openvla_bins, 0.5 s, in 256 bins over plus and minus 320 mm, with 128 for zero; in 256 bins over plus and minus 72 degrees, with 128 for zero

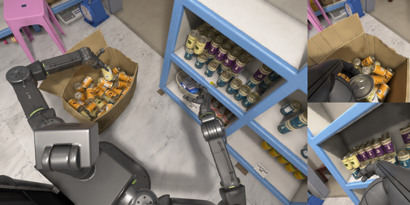R 165 -47 805, -66 -48 58, 73 -58 35, 72, tips 13 -3 105, 20 82 105, 5 81 105, -8 34 55, -18 33 50. L -290 -206 1120, 51 46 73, 54 49 -68, 47, tips 13 -10 105, 20 -70 105, 5 -70 105, -9 -36 47, -18 -35 42. Base. Camera 1364, 7 -45 -89

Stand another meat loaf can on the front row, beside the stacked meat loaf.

125 127 128 131 132 123 228 128 128 128 128 128 128 128 128 128 128 128 128 128 128 128 136 126 123 140 134 147 102 128 128 128 128 128 128 128 128 128 128 128 128 128 128 128 128 128 128
